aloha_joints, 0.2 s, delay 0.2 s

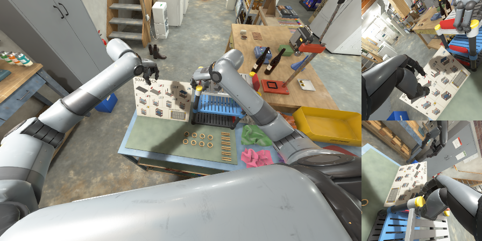R joints 20 42 -19 117 48 -73 -16, 578 -188 390, 18 -11 -98, 62 79 2, 26, tips 16 24 123, 25 67 125, 6 66 125, -14 43 57. L joints 51 39 -48 96 51 -65 20, 652 49 412, 2 1 -100, -80 60 -1, 19, tips 17 -22 124, 26 -71 125, 6 -44 75, -13 -40 66. Torso joints 917. Base. Head -10 59. Camera 118 -12 856, 51 -9 -86, -17 -99 0
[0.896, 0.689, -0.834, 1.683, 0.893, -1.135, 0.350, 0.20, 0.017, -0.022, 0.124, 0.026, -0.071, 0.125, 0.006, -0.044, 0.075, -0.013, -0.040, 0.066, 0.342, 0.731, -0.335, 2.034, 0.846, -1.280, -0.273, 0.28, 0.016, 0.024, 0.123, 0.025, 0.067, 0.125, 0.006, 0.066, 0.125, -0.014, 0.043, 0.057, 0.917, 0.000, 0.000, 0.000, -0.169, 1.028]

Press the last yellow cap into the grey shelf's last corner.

[0.895, 0.689, -0.835, 1.685, 0.892, -1.135, 0.351, 0.20, 0.017, -0.022, 0.124, 0.026, -0.071, 0.125, 0.006, -0.044, 0.075, -0.013, -0.041, 0.066, 0.337, 0.731, -0.339, 2.032, 0.840, -1.274, -0.276, 0.33, 0.015, 0.021, 0.122, 0.025, 0.069, 0.125, 0.006, 0.070, 0.124, -0.013, 0.043, 0.057, 0.917, 0.000, 0.000, 0.000, -0.166, 1.026]
